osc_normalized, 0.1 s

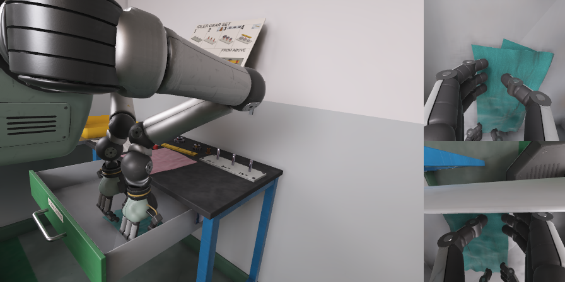R 290 -70 699, 12 0 -99, -99 0 -12, 21, tips 0 -20 145, 23 19 147, 0 19 147, -23 19 147. L 299 93 699, 12 1 -99, 99 -1 12, 20, tips 0 20 145, 23 -18 147, 0 -18 147, -23 -18 147. Base. Camera -30 -536 1153, 76 60 -25, 64 -76 11

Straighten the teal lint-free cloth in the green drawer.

[0.011, 0.014, 0.000, -0.007, 0.029, 0.000, 0.39, 0.000, 0.000, 0.000, 0.000, 0.000, 0.000, 0.000, 0.000, 0.000, 0.000, 0.000, 0.000, 0.005, 0.001, 0.001, -0.007, 0.029, 0.002, 0.39, 0.000, 0.008, 0.000, 0.000, 0.000, 0.000, 0.000, 0.000, 0.000, 0.000, 0.000, 0.000, 0.000, 0.000, 0.000]
